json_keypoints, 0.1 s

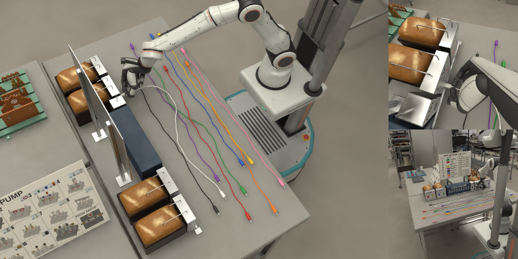R 734 -209 43, 45 37 -81, -4 -90 -43, 0, tips 24 54 155, 26 76 156, 9 64 90, -14 61 80, -31 59 72. Base. Camera 1070 840 1583, -29 -42 -86, -86 51 4
{"arm": {"points": [680.0, -253.5, 140.3, 734.9, -200.2, 47.3, 734.0, -218.2, 38.7], "thumb": [24.3, 53.5, 154.6], "index": [26.3, 76.5, 156.1], "middle": [9.4, 63.6, 89.6], "ring": [-14.2, 60.8, 79.9], "little": [-31.1, 59.3, 72.3]}, "base": [0.0, 0.0, 0.000]}

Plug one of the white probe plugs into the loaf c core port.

{"arm": {"points": [680.0, -253.3, 139.9, 735.0, -196.9, 48.4, 733.9, -221.0, 36.8], "thumb": [24.3, 44.5, 155.6], "index": [24.3, 87.5, 156.1], "middle": [8.4, 63.6, 99.6], "ring": [-14.2, 58.2, 88.3], "little": [-30.1, 56.3, 82.3]}}
